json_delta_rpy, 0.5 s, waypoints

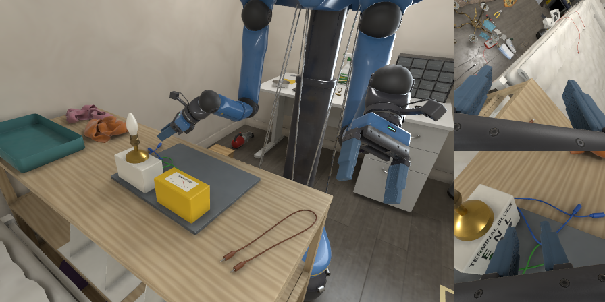R 494 -341 157, 35 -71 -62, -87 -49 7, 31. L 634 346 314, 78 13 -62, 47 -77 44, 94. Base. Camera 1088 355 590, -72 -49 -49, -58 82 2

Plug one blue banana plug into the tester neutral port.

{"right": {"position": {"x": -33.9, "y": -99.6, "z": -54.8}, "rotation": {"roll": 1.6, "pitch": -2.2, "yaw": -33.7}}, "left": {"position": {"x": 0.3, "y": 0.2, "z": 0.1}}, "base": {"forward": -0.1, "left": 0.0, "turn_left": 0.0}}
